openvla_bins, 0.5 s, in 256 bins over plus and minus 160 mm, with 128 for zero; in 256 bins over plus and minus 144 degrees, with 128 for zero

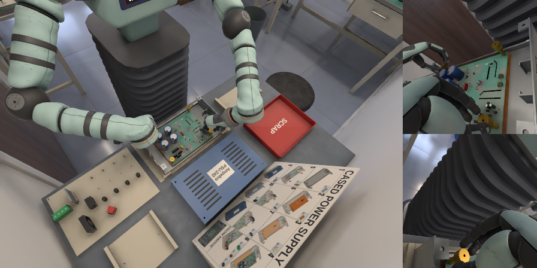R -193 -8 763, -8 47 88, -4 -88 47, 20, tips 11 22 105, 18 54 106, 3 55 105. L 37 -14 779, -8 47 88, 100 9 4, 15, tips 18 -26 104, 19 -52 105, 3 -54 104. Base. Camera 731, 8 -47 -88

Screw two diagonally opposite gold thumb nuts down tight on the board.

129 129 130 131 109 94 65 128 129 127 127 128 127 128 128 128 130 126 128 132 106 87 60 125 129 129 127 127 128 128 128 129 128 128 128
